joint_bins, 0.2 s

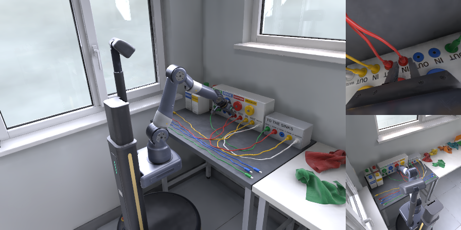R joints 10 28 92 19 20 -25, 624 -69 76, 66 0 -75, 1 100 1, 28. Torso joints 369. Base. Camera -580 -1111 812, 51 75 -42, 81 -59 -6

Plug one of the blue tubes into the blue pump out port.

125 112 140 135 139 110 65 128 128 128 128
